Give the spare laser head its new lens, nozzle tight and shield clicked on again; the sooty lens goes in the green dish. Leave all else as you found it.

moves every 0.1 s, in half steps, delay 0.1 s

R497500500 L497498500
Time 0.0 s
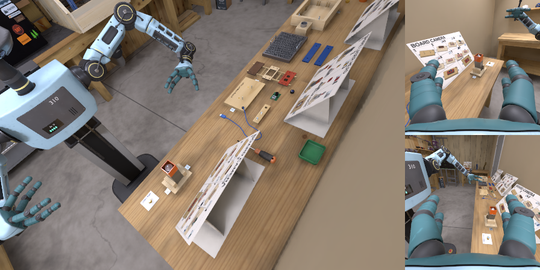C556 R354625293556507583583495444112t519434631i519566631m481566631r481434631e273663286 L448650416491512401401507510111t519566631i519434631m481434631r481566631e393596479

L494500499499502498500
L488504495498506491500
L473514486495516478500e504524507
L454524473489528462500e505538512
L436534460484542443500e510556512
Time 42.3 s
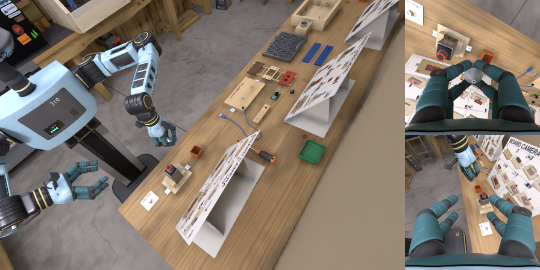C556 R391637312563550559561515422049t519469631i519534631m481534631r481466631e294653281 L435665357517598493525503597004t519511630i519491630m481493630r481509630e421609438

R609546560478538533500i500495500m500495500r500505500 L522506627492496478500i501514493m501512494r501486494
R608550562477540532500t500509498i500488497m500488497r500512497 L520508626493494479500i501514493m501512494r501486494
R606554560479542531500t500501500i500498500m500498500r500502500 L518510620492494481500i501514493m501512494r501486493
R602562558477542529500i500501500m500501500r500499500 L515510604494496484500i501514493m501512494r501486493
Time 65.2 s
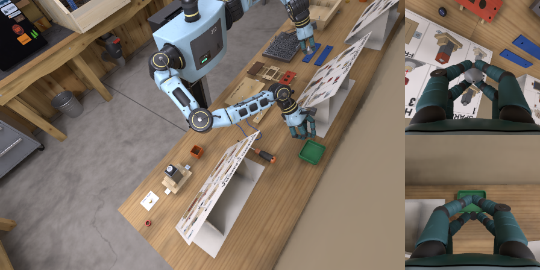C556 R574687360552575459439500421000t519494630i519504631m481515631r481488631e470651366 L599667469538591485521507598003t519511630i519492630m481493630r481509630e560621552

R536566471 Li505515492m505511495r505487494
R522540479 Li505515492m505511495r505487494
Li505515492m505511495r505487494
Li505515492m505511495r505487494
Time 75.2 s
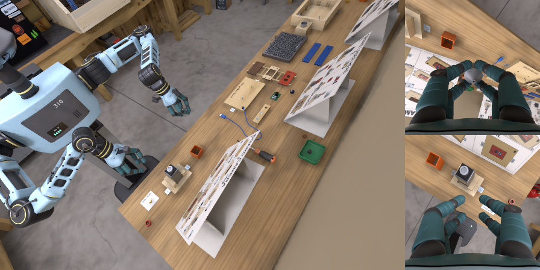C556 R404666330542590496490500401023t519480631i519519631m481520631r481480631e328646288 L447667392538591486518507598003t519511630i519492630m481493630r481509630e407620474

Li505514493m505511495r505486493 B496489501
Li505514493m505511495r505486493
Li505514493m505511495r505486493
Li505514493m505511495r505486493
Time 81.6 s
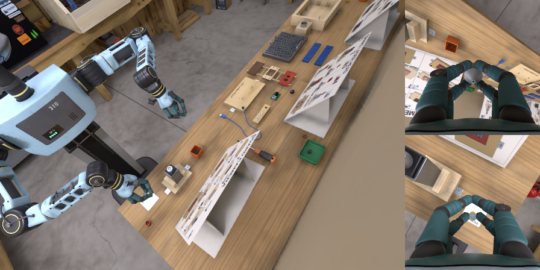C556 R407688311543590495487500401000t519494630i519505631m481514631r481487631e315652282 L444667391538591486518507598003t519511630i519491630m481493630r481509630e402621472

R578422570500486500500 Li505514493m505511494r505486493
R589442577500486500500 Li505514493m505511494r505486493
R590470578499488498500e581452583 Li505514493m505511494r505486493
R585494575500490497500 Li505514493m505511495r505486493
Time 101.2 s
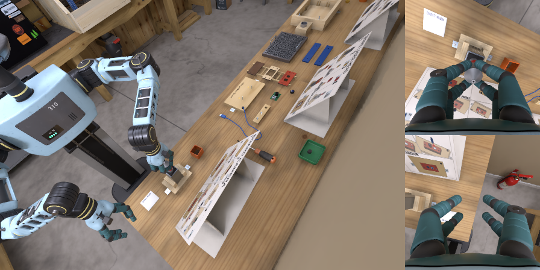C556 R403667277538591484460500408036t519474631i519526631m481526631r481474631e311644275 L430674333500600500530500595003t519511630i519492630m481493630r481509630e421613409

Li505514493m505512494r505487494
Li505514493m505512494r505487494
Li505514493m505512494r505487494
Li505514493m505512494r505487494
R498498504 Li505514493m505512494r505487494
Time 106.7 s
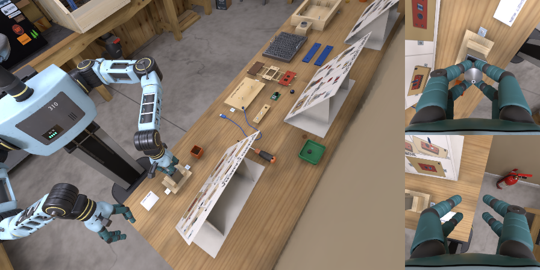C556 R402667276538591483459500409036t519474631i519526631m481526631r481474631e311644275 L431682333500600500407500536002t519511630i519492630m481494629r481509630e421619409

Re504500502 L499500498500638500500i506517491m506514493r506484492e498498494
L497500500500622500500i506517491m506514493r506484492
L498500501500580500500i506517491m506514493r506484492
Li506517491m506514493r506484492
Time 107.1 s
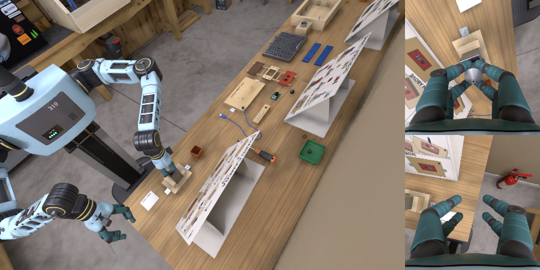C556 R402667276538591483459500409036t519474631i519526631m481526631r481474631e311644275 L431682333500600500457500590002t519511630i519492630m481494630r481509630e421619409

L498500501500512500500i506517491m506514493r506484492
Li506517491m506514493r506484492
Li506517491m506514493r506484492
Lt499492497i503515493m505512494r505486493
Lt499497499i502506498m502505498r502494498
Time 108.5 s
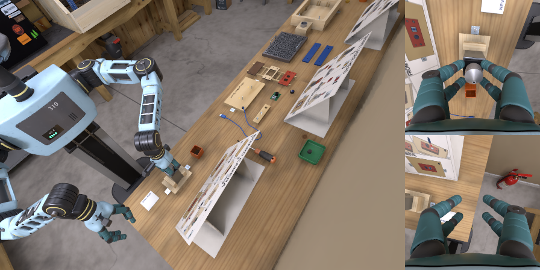C556 R403667276538591483459500409036t519474631i519526631m481526631r481474631e311644275 L431683333500600500417500555026t519522631i519479631m481480631r481521631e421620409

L498498501500364500500i500501500m500501500
L498498501500366500500
L498500501500366500500
L497498503499366498500
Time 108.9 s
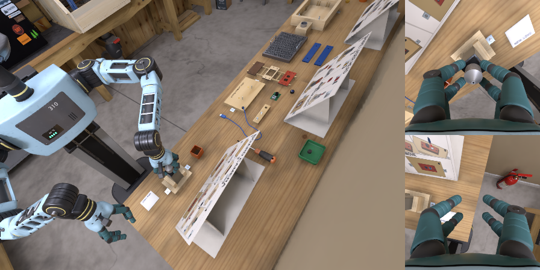C556 R402667276538591483459500409036t519474631i519526631m481526631r481474631e311644275 L431682333500600500405500470023t519520631i519480631m481480631r481520631e421619409

L497498503499364498500
L497498503500364500500
L498500501500364500500
L497500500500366500500e498494494
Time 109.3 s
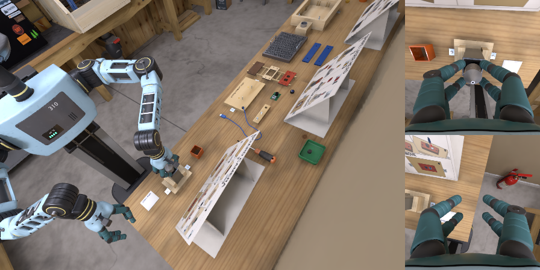C556 R402667276538591483459500409036t519474631i519526631m481526631r481474631e311644275 L431682333500600500454500411023t519520631i519480631m481480631r481520631e421619409

L497500500500366500500
L498498501500366500500
R498498501 L497496503500366500500
L497498503500364500500
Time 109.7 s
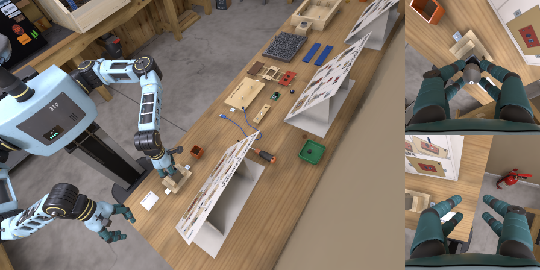C556 R402667276538591483459500409036t519474631i519526631m481526631r481474631e311644275 L431683333500600500531500405023t519520631i519480631m481480631r481520631e421618409

L497498503500364500500
L498498501500366500500
L498498501500366500500
L498498501500366500500
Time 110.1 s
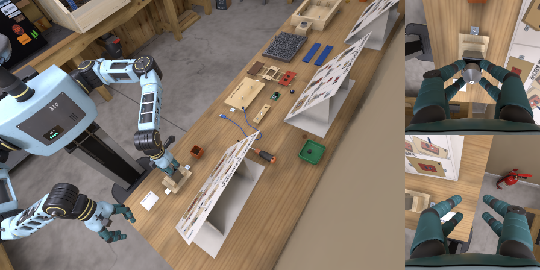C556 R403667276538591483459500409036t519474631i519526631m481526631r481474631e311644275 L431682333500600500589500455023t519520631i519480631m481480631r481520631e421618409

L497498503500364500500
L497500503500364500500e499496493
L497500503500366500500
L498498501500366500500
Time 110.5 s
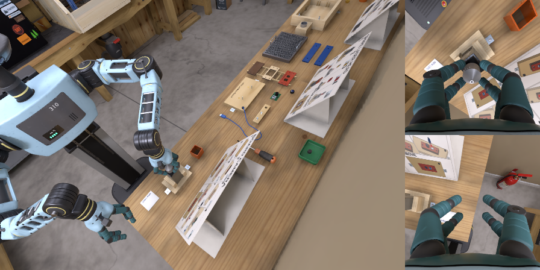C556 R403667276538591483459500409036t519474631i519526631m481526631r481474631e311644275 L430682334500600500595500532023t519520631i519480631m481480631r481520631e421618409

L498498501500366500500
L498498501500368500500
L498498501500400500500
hold
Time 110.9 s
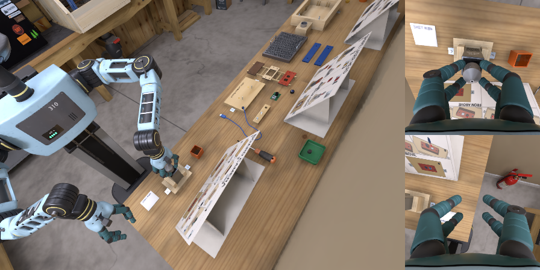C556 R403667276538591483459500409036t519474631i519526631m481526631r481474631e311644275 L431682334500600500546500589023t519520631i519480631m481480631r481520631e421617409

L498498501500478500500
hold
hold
L497500503
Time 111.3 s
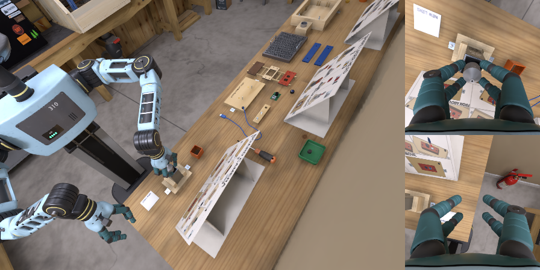C556 R403667276538591483459500409036t519474631i519526631m481526631r481474631e311644275 L431682334500600500531500595023t519520631i519480631m481480631r481520631e421617409

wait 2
Lt500495500i500505500m500504500r500496500
L497498500500502500500
Lt500495500i500505500m500504500r500496500
L498498501500504500500t500495500i500505500m500504500r500496500
L498498501500506500500t500495500i500505500m500504500r500496500
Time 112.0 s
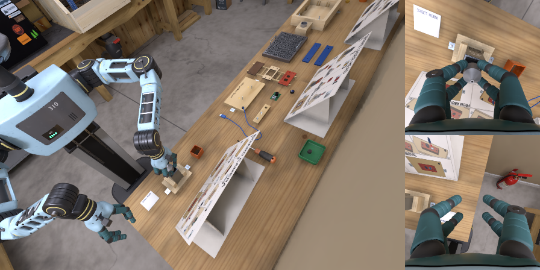C556 R403667276538591483459500409036t519474631i519526631m481526631r481474631e311644275 L430682333500600500532500595014t519515631i519485631m481484631r481516631e421617409

L498500501500516500500t500501500i500503500m500504500r500496500
L498500501500550500500t500501500i500500499m500505500r500496500e499498496
L498500501500590500500i500500499m500499500r500498500
L498500501500620500500t500493498i500509497m500506498r500494498
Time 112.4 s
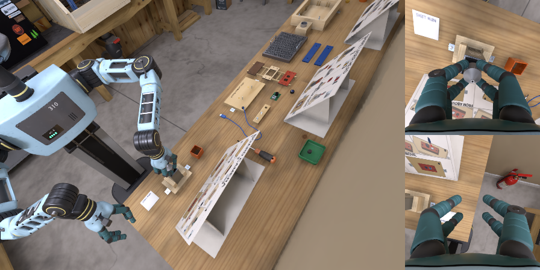C556 R403667276538591483459500409036t519474631i519526631m481526631r481474631e311644275 L430682333500600500542500591011t519514631i519486632m481488631r481513631e421617409

L497500503500632500500t500489496i500518493m500512494r500487494
L497500503500636500500t500486494i500523490m500518491r500482491
L498498501500636500500t500489495
L500498503500636500500
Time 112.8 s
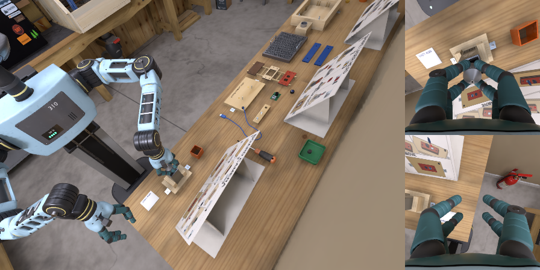C556 R403667276538591483459500409036t519474631i519526631m481526631r481474631e311644275 L430683333500600500591500540004t519510630i519489631m481491630r481509630e421617409

L500498503500636500500m500515493
L500498503500636500500
L500498503500636500500e499498498
L500498503498636501500
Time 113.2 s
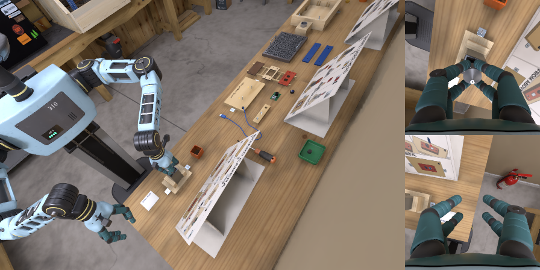C556 R402667276538591483459500409036t519474631i519526631m481526631r481474631e310644275 L430683333500600501593500463003t520509630i519490631m481491629r481509630e421618409

L500498503497636500500
L500498503499636498500
L500498503499636498500
L501498502500636500500
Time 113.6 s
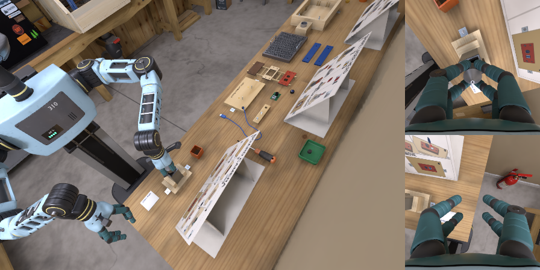C556 R402667276538591483459500409036t519474631i519526631m481526631r481474631e311644275 L430683333500600500539500408003t520509630i519490631m481492630r481509630e421618409

L501498502500636500500
L500498500500636500500
L500498500498636501500
L500498500498636501500
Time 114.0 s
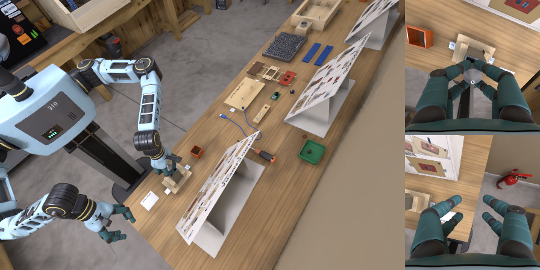C556 R402667276538591483459500409036t519474631i519526631m481526631r481474631e311644275 L430683334500600500461500408003t520509630i519490631m481492629r481509630e421619409

Re503500500 L500498500498636501500e499496498
L498498501499636498500
L498498501499636498500
L498498501500636500500
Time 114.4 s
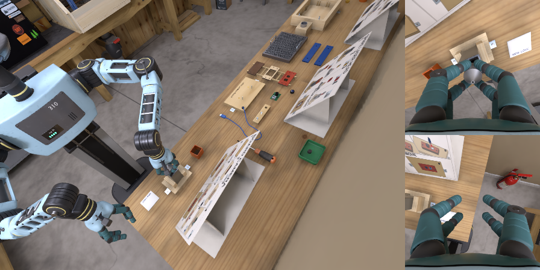C556 R403667276538591483459500409036t519474631i519526631m481526631r481474631e311644275 L430683334500600500407500463003t520509630i519490630m481492629r481509630e421619409

L498498501500636500500
L498498501500636500500
L498498501500636500500t498490496i501518491m501513494r501485493
L498498501500636500500
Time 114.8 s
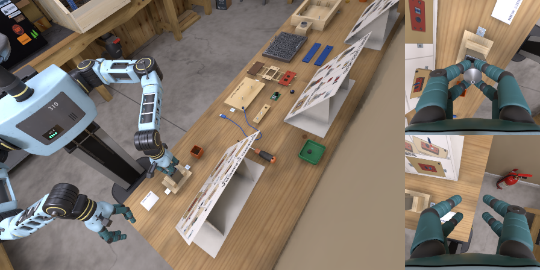C556 R403667276538591483459500409036t519474631i519526631m481526631r481474631e311644275 L430683334500600500409500541003t520509630i519490631m481492629r481509630e421619410

L498498501500628500500
L498498501500592500500
L498498501500550500500
hold
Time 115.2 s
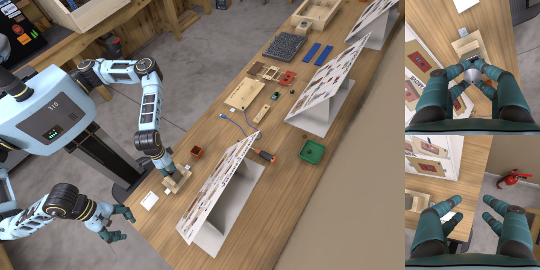C556 R403667276538591483459500409036t519474631i519526631m481526631r481474631e311644275 L430683333500600500459500591003t519510630i519490631m481492630r481509630e421620410

hold
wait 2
Lt499495498i501509496m501507497r501492497
L498498501500496500500t500501500i500499500m500501500r500501500
L498498501500488500500t500502500i500498500m500498500r500502500
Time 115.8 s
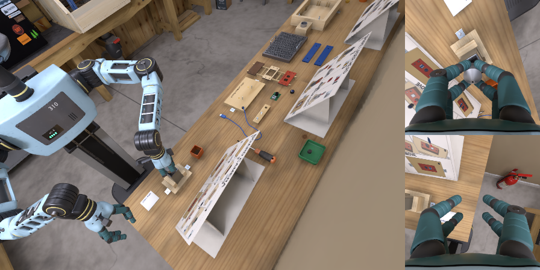C556 R403667276538591483459500409036t519474631i519526631m481526631r481474631e311644275 L430683333500600500466500594004t519510630i519490631m481491630r481509630e421620410

L498498501500474500500t500504500i500496500m500496500r500504500
Re504500502 L497500503500440500500t500507500i500493500m500492500r500507500e499494496
L497500503500404500500t499508500i500491500m500490500r500509500
L497498503500380500500i500492500m500492501r500509501
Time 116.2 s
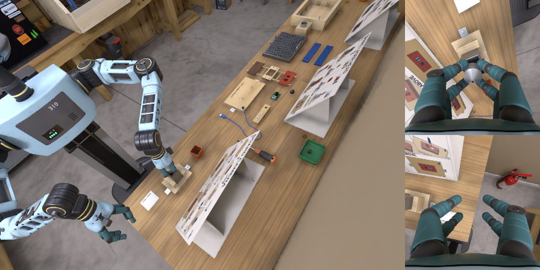C556 R403667276538591483459500409036t519474631i519526631m481526631r481474631e311644275 L430683334500600500447500585016t519516630i519484631m481486630r481515630e421620410

L498498501500368500500t499502501i500497500m500496501r500504501
L498498501500366500500r500501501
L498498501500364500500i500501500
L498498501500366500500
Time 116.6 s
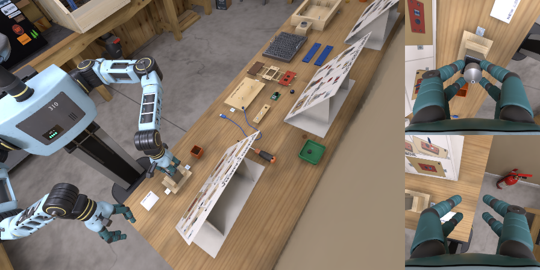C556 R403667276538591483459500409036t519474631i519526631m481526631r481474631e311644275 L430683334500600500403500525024t518520631i519479631m481480631r481520631e421619410

L498498501500366500500i500501500
Re504500502 L496500501500366500500e499494496
L496500501500364500500
L496498501500364500500
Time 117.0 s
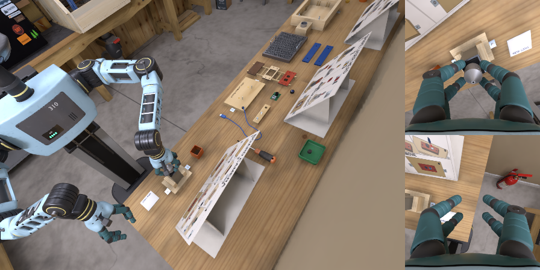C556 R403667276538591483459500409036t519474631i519526631m481526631r481474631e311644275 L430683334500600500414500449023t518520631i519480631m481480631r481520631e421619410

L498498501500366500500
L498498501500366500500
L498498501502366499500
L498498501502364499500
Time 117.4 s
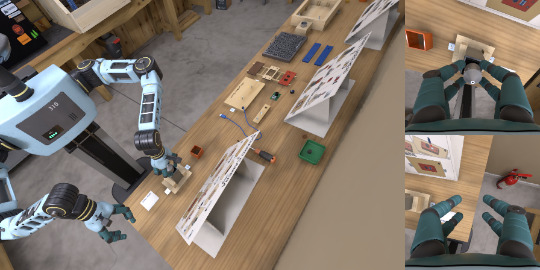C556 R403667276538591483459500409036t519474631i519526631m481526631r481474631e311644275 L430683333500600499476499403023t518520631i519480631m481480631r481520631e421619410

L498498501500364500500
L498498501500364500500
L498500501500366500500e499496496
L498500501500366500500
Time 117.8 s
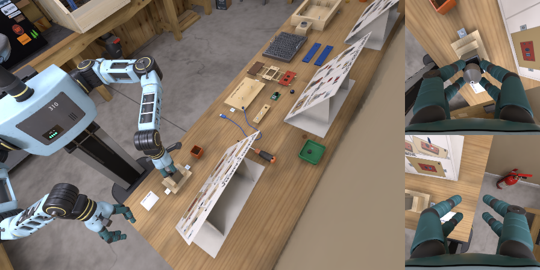C556 R403667276538591483459500409036t519474631i519526631m481526631r481474631e311644275 L430683334500600500552500415023t518520631i519480631m481480631r481520631e421619410

L498498501500366500500
L497500503500366500500
L497498503500364500500
L497498503500364500500e498492494
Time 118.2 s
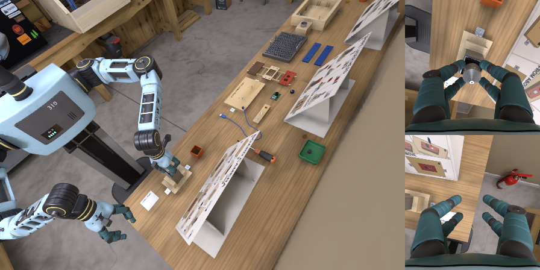C556 R403667276538591483459500409036t519474631i519526631m481526631r481474631e310643275 L431683334500600500597500477023t518520631i519480631m481480631r481520631e421618409

Re504500499 L497498500500364500500
L498498501500366500500
L498496501498366501500
L497500503498366501500
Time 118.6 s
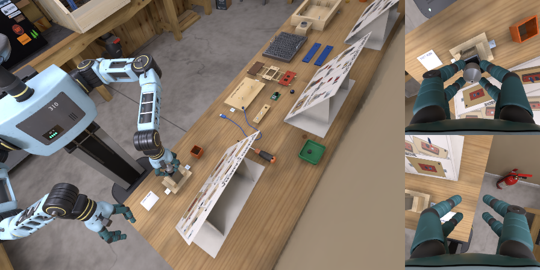C556 R403667276538591483459500409036t519474631i519526631m481526631r481474631e311644275 L430683333500600500585500553023t518520631i519480631m481480631r481520631e421616409

L498500501500372500500
L498500501501408502500
hold
hold
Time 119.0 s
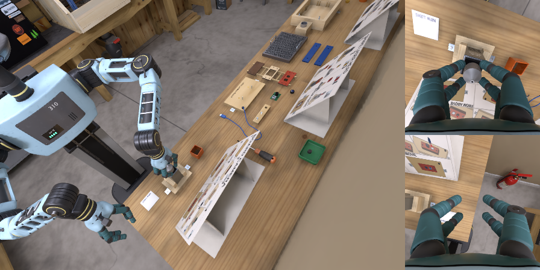C556 R403667276538591483459500409036t519474631i519526631m481526631r481474631e310643275 L430683333500600500534500594023t518520631i519480631m481480631r481520631e421616409

hold
hold
hold
Lt500494500i500504500m500505500r500494500
L498498501499502498500
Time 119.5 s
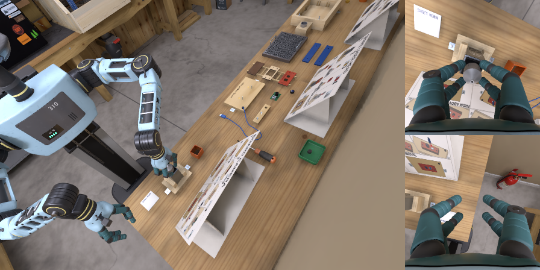C556 R403667276538591483459500409036t519474631i519526631m481526631r481474631e310643275 L430683334500600500531500595022t518519631i519480631m481480631r481520631e421616409

Lt500494500i500504500m500505500r500494500
L498498501500504500500t500494500i500504500m500505500r500494500
L498498501500506500500t500499500i500504501m500505500r500494500
L497498500500516500500i500502500m500505500r500494500
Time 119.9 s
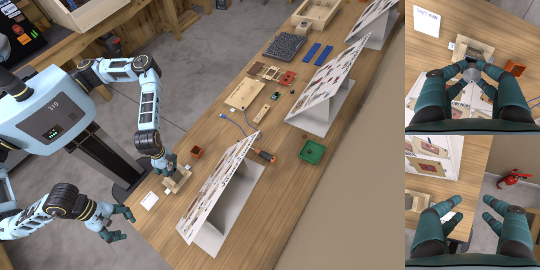C556 R403667276538591483459500409036t519474631i519526631m481526631r481474631e310643275 L431683334500600500533500595012t518513632i519485631m481486631r481512631e421616409

L497500500500550500500t500497498m500502499r500498499
L496500501500590500500t500491497i500508497m500508497r500492496
L497500503500620500500t500487496i500515494m500513494r500485493
L497498503500632500500t500486494i500520491m500518491r500480490
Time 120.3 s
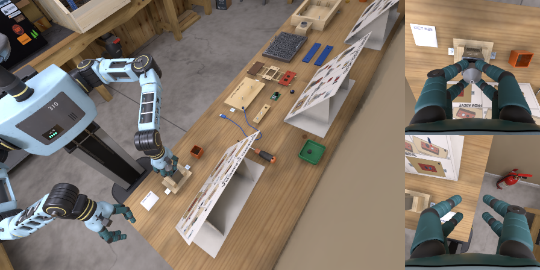C556 R403667276538591483459500409036t519474631i519526631m481526631r481474631e311643275 L431683334500600500562500579008t519511631i519486631m481489631r481510631e421616409

L497498500499634498500i500519491r500482491
L496498501499636498500
L497496503499636498500r500485492
L497496503500636500500
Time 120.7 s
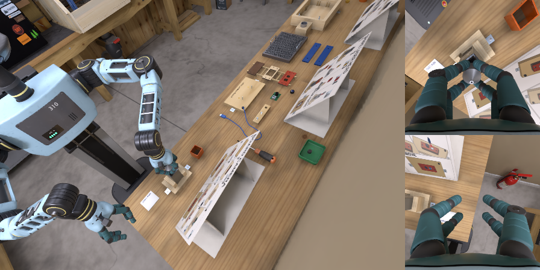C556 R403667276538591483459500409036t519474631i519526631m481526631r481474631e310644275 L431683333500600500598500522003t519508630i519488631m481491630r481507630e421617409

L497496503500636500500
L497496503500636500500
L497496503499636498500
L498496504499636498500
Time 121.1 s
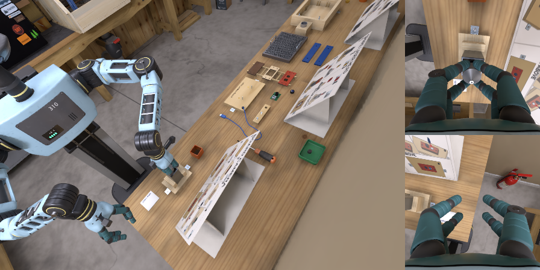C556 R403667276538591483459500409036t519474631i519526631m481526631r481474631e310644275 L430683333499600500578500438003t519508630i519488630m481491630r481507630e421618409

L498496504499636498500
Re504500502 L498496504499636498500e499498496
L500496503500636500500
L500496503500636500500
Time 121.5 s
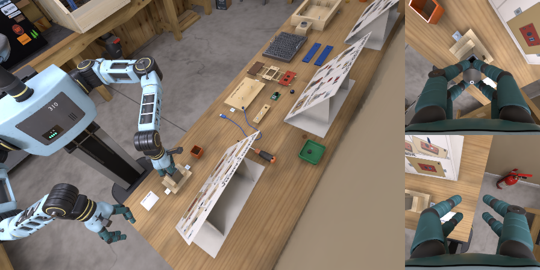C556 R402667276538591483459500409036t519474631i519526631m481526631r481474631e310644275 L430683333500600500510500401003t519508630i519488630m481491630r481507630e421619410

L500496503500636500500
L500498503499636498500
L500498503499636498500t499491496i501518491r501484492
L501496502499636498500
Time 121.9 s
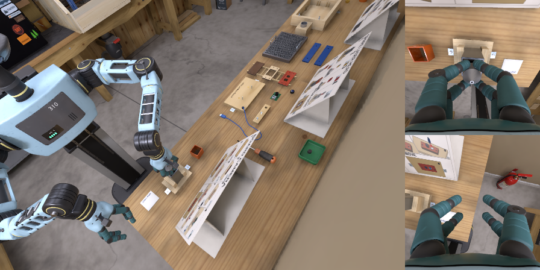C556 R402667276538591483459500409036t519474631i519526631m481526631r481474631e310644275 L430683333500600500436500423003t519508630i519489630m481491630r481507630e421619409

L501496502500634500500
L501496502500634500500e499498496
L501498502500636500500
L501498502500636500500
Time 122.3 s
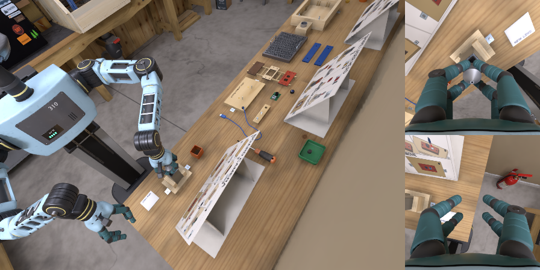C556 R403667276538591483459500409036t519474631i519526631m481526631r481474631e311643275 L430683334500600500400500491003t520508630i519489630m481491630r481507630e421620410

L500498500499636498500t498490496i501518491m501515493r501484491
L500498500499636498500i501517491m501515493r501484491
L500496500500636500500i501518491m501515493r501484491
L500496500500628500500i501517492m501515493r501484492
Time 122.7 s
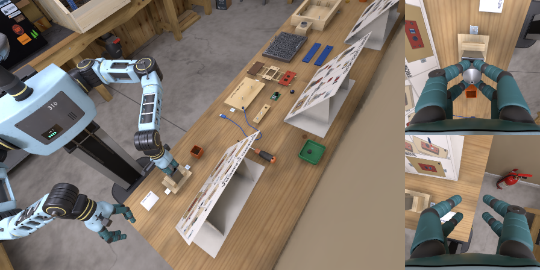C556 R403667276538591483459500409036t519474631i519526631m481526631r481474631e310643275 L430683334500600500424500565003t519509630i519489630m481491630r481507630e421620410

L500496500500592500500i501517492m501515493r501484492
Li501517492m502515493r501484492
Li502517491m502515492r502484491
Li502517491m502515492r502484491
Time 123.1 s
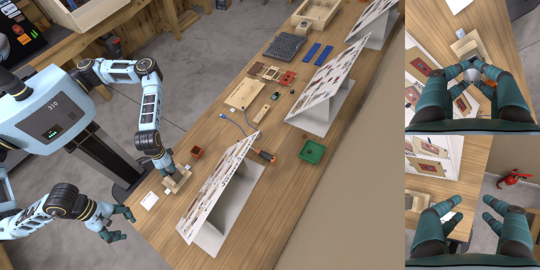C556 R403667276538591483459500409036t519474631i519526631m481526631r481474631e310643275 L430683334500600500465500593003t519509630i519489630m481491630r481507630e421620410

Li502517491m502515492r502484491
Li502517492m502514493r502484492
Lt499495498i501509496m501507497r501492496
Lt500499500i500499500m500500501r500499500
L498498501499494498500t500502500i500498500m500498500r500502500
L498498501500484500500t500504500i500496500m500496500r500504500
L497498500500458500500t499509500i500492500m500491500r500509500
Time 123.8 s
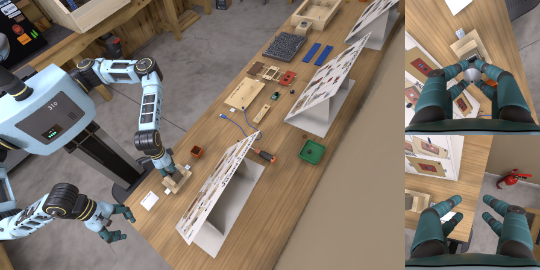C556 R403667276538591483459500409036t519474631i519526631m481526631r481474631e310643275 L430683334500600500464500593007t520511631i519487630m481489631r481510631e421620410

Re502500499 L497498500500420500500t499510500i500490500m500490500r500511500e498494494
L498498501500390500500t499508500m500493500r500511500
L497498503500372500500t500502500i500499500m500497500r500505500
L498498501500366500500i500502500r500501500
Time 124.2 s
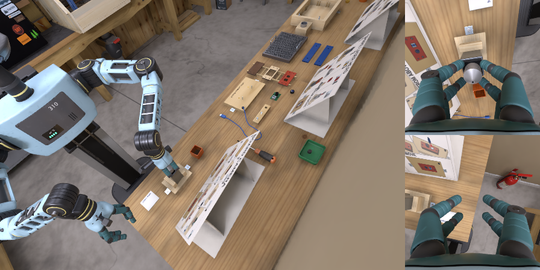C556 R403667276538591483459500409036t519474631i519526631m481526631r481474631e310643275 L430683333500600500426500567027t519521631i519478631m481480631r481521631e421620409

L497498503500366500500r500498500
L498500501500366500500
L498498501500366500500
L498498501500366500500
